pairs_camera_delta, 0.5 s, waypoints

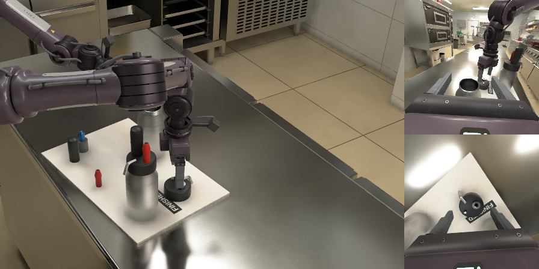R -63 94 1526, -4 83 56, 14 56 -81, 86. L -160 -114 1614, 76 49 -42, -63 42 -65, 92. Base. Camera 1890, 4 -83 -56

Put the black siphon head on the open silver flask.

R: position x=+0 y=+14 z=+9 rotation rx=+0.0 ry=+0.1 rz=+0.0 | L: position x=+16 y=+53 z=+22 rotation rx=+0.0 ry=-0.2 rz=+0.1 | base forward=+0 left=+0 turn_left=+0.0
